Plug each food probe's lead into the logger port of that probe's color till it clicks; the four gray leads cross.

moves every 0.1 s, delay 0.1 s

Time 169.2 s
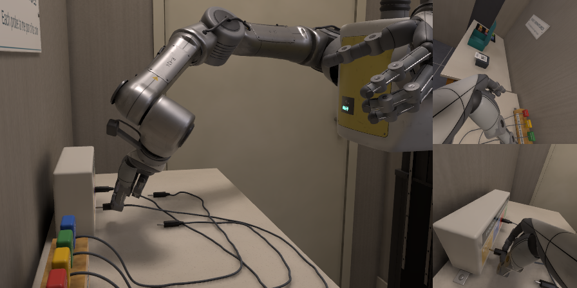C511 R450575478459591493482499598000t518539622i520562623m507549567r489547560e500491526 L541507399407536495481463591104t509510633i525388635m507387635r489387631e655497386

R497499500
R496499500t502514494i502488493
R497499501t502516493i502485492
Rt502519492i502483491
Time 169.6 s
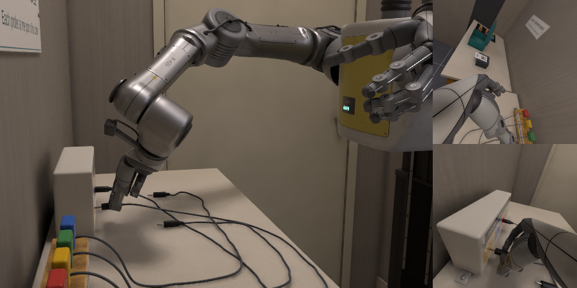C511 R449575477459591493481499598000t518539622i520562623m507549567r489547560e501491526 L542506399407536495481463591104t509510633i525388635m507387635r489387631e655497386

Rt503521490i504481489
Rt503523489i504479487
Rt503524488i503477486
Rt503525488i505478486
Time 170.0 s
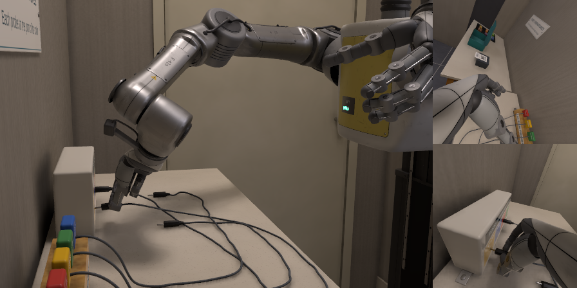C511 R449575477459591493481499598000t518539622i519562623m507549567r489547560e501491526 L541507399407536495481463591104t509510633i525388635m507387635r489387631e655497386

Rt503525488
Rt503525488
R501499502t503525488
R504499503t503525487
R507499503t503524488i505478487
R507499503t502519491i503483491
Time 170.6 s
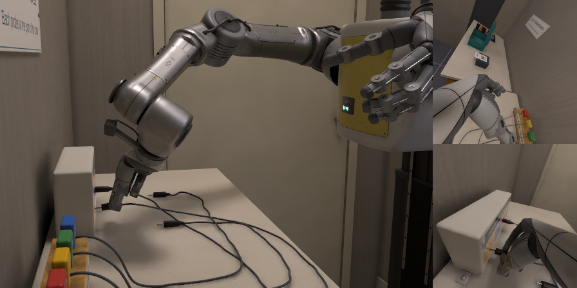C511 R449575477459591493481499598000t518539622i519562623m507549567r489547560e500491526 L541507399407536495481463591104t509510633i525388635m507387635r489387631e655497386

R505498502t502513494i502488494m500500499r500500499
Rt502511496i501491496
hold
Rm500500501r500500501
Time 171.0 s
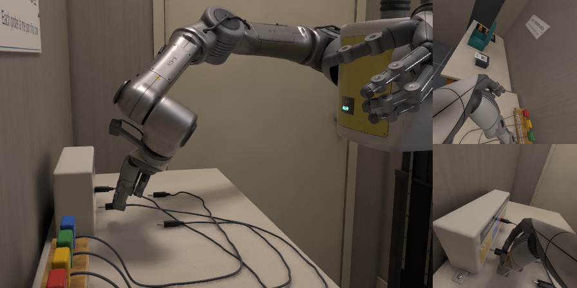C511 R451575478459591493481499598000t518539622i519562623m507549567r489547559e500490526 L541507399407536495481463591104t509510633i525388635m507387635r489387631e655497386

R501499502
hold
hold
R500497500499500501500
R499496500499499503500
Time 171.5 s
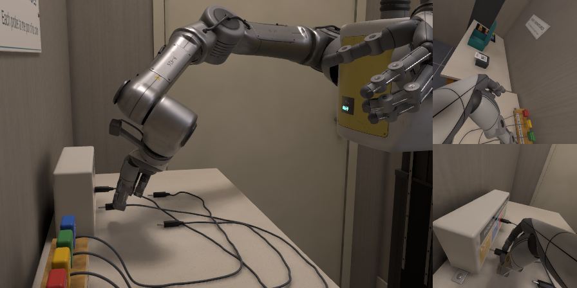C511 R451575478459591493481499598000t518539622i520562623m507549567r489547560e500490526 L541507399407536495481463591104t509510633i525388635m507387635r489387631e655497386

R497496500
R496498500
R496499500
R497500500
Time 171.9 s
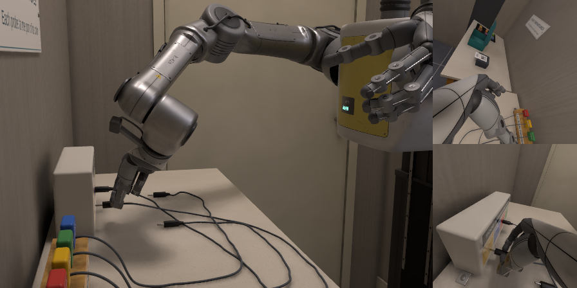C511 R449574477457590492480499598000t518539622i520562623m507549567r489547560e500489526 L541507399407536495481463591104t509510633i525388635m507387635r489387631e655497386

R498499501
hold
hold
R500499501t502512494i501489494
